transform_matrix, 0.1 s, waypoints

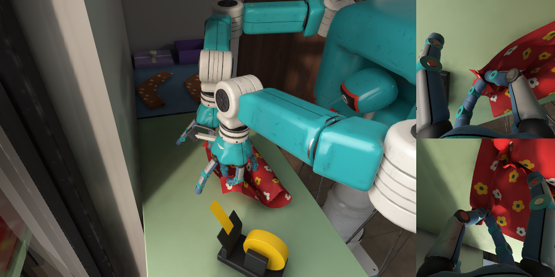R 474 -95 81, 4 1 -100, 27 96 2, 0, tips 0 -8 124, 75 0 122, 0 5 124, -84 0 118. L 469 36 81, 3 -1 -100, 23 -97 2, 0, tips 0 7 120, 75 0 122, 0 -6 119, -76 0 122. Camera 628 428 528, -21 -76 -62, -96 27 1
right matrix: -0.963 0.265 0.043 0.474 0.266 0.964 0.010 -0.095 -0.039 0.021 -0.999 0.081; gripper: 0.000; thumb: 0.000 -0.008 0.124; index: 0.075 0.000 0.122; middle: 0.000 0.005 0.124; ring: -0.084 0.000 0.118
left matrix: 0.974 0.226 0.034 0.469 0.227 -0.974 -0.012 0.036 0.030 0.019 -0.999 0.081; gripper: 0.000; thumb: 0.000 0.007 0.120; index: 0.075 0.000 0.122; middle: 0.000 -0.006 0.119; ring: -0.076 0.000 0.122

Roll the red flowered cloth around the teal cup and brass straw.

right matrix: -0.960 0.264 0.094 0.444 0.266 0.964 0.009 -0.096 -0.088 0.033 -0.996 0.104; thumb: 0.000 0.003 0.118; middle: 0.000 -0.010 0.115; ring: -0.085 0.000 0.118
left matrix: 0.971 0.225 0.081 0.441 0.227 -0.974 -0.012 0.037 0.076 0.030 -0.997 0.103; gripper: 0.001; thumb: 0.000 0.004 0.119; index: 0.076 0.000 0.122; middle: 0.000 -0.003 0.118; ring: -0.075 0.000 0.122
